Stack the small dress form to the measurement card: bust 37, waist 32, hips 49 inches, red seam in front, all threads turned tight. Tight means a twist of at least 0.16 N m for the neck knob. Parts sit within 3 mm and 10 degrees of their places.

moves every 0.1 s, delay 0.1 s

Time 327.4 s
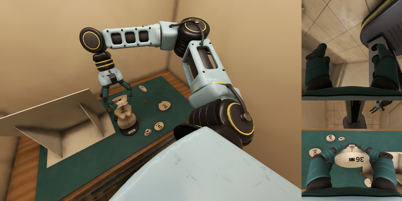C552 R469584316522591466415500447040t519470631i519527630m481553631r481448631e533534341 L475745156538590480507518598112t519566631i519434631m481434631r481566631e451620172 E454550

R500499499500501500500
hold
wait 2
R500500502
R499501503
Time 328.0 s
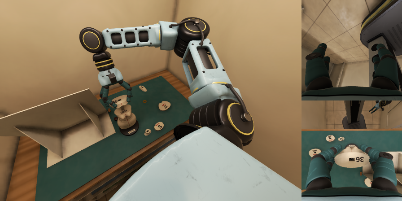C552 R469584316521591465415500447040t519470631i519527630m481553631r481448631e533534341 L475745156539590480507518598112t519566631i519434631m481434631r481566631e451620172 E454550

R499502504
R499502503
R499502502
R500502500
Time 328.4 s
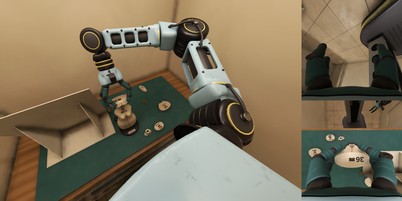C552 R468585318521591465415500447040t519470631i519527630m481553631r481448631e533534341 L475745156539590480507518598112t519566631i519434631m481434631r481566631e451620172 E454550

R501502500
R501503499
R501505499
R501508499
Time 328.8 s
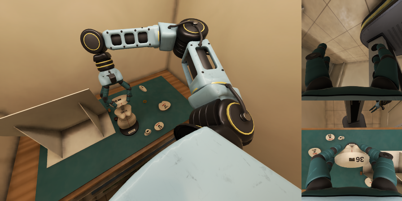C552 R468586318521591465415500447040t519470631i519527630m481553631r481448631e533535342 L475745156539590480507518598112t519566631i519434631m481434631r481566631e451620172 E454550

R501510499
R501512499
R501512499
R500513500
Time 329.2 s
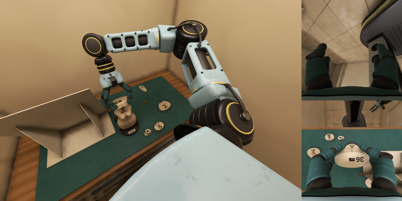C552 R468589318521591465415500447040t519470631i519527630m481553631r481448631e533536342 L475745156539590480507518598112t519566631i519434631m481434631r481566631e451620172 E454550

R500518500
R500525500
R501528499
R501525500m500491501e499508502
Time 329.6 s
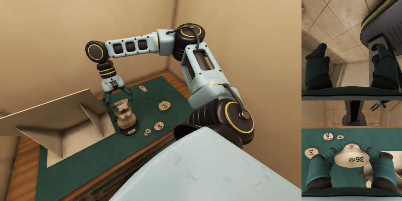C552 R468594318521591465415500447040t519470631i519527630m481553631r481448631e532538343 L475745156539590480507518598112t519566631i519434631m481434631r481566631e451620172 E454550

R501516499t500493501i500508502m500495501r500505501e499503501
Rt500479502i500523503m500503501r500497501 Le502500502
Rt500471500i500532501m500508500r500491500
Rt500477499i500527499m500508499r500491499
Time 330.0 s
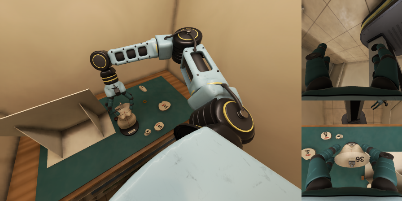C552 R468601318521591465415500447056t519462632i519534632m481554632r481447632e532540343 L475746155539590480507518598112t519566631i519434631m481434631r481566631e452620173 E454550

Rt500487498m500506499
hold
Rm500501500r500499500
hold
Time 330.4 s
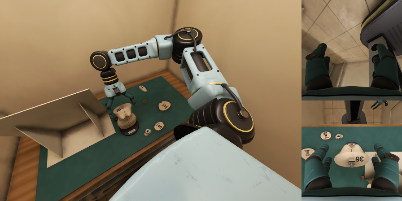C552 R468601318521591465415500447106t519438631i519561631m481562631r481438631e532540343 L475745156539590480507518598112t519566631i519434631m481434631r481566631e451620173 E454550

hold
R498487504
R495474509t500507500i500494500m500494500r500506500
R492460515500498500500t500513500i500488500m500488500r500512500
R490455519500496500500t500512500i500488500m500488500r500512500
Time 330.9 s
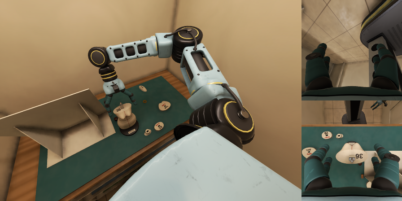C552 R467597320521591465415500447099t519442631i519558631m481559631r481441631e531539343 L475745155538590480507518598112t519566631i519434631m481434631r481566631e451620173 E454550

R494463522499489499500t500512500i500489500m500489500r500511500e485486494
R499476523498482499500t500512500i500489500m500489500r500512500
R506489523498477498500t500512500i500489500m500489500r500512500
R511496523498475498500t500511500i500489500m500489500r500511500
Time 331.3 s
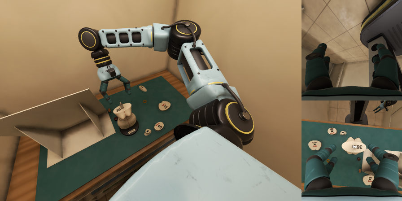C552 R465585327526591467422499437069t519459631i519544631m481545631r481456631e528535341 L475745156539590480507518598112t519566631i519434631m481434631r481566631e451620173 E454550

R515500523498475497500t500505500i500490500m500490500r500510500e493500499
R517503523498475497500t500504500i500495500m500495500r500505500e495494497
R518505523498475496500t500501500i500499500m500499500r500501500e496488495 Le501500501
R519506523499475496500t500505499i500495499m500495499r500505499e497488496
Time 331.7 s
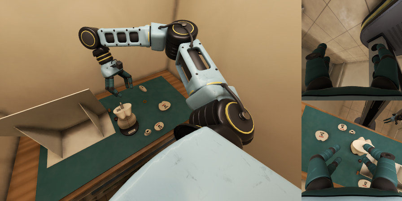C552 R470586336538589474446499416051t519467631i519535631m481535631r481465631e525534340 L475745155539590480507518598112t519566631i519434631m481434631r481566631e451620172 E454550

R519507523499474496500t500501500i500499500m500499500r500501500e499492497
R519508524499474497500t500504499i500494499m500494499r500506499e501499500
R519509524500474497500t500498500i500501500m500499500r500500501e502501501
R518510524500475496500i500501500r500499500e502496499
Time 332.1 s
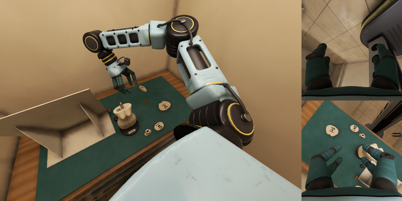C552 R476588344547587485472499404045t519470630i519531631m481531631r481469631e525533340 L475745155539590480507518598112t519566631i519434631m481434631r481566631e451620173 E454550

R518510524500475496500m500501500r500498500e502495499
R517511524500474496500m500501500e503496499
R516511524501474496500
R515512524501474496500
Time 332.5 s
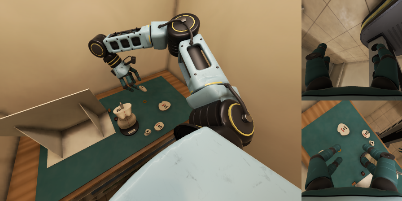C552 R481592351553585497496500400049t519467631i519533631m481532631r481467631e526532340 L475745155539590480507519598112t519566631i519434631m481434631r481566631e452620173 E454550

R514512524501475496500
R514513524501475496500
R513513524501475497500
R511514524502474497500
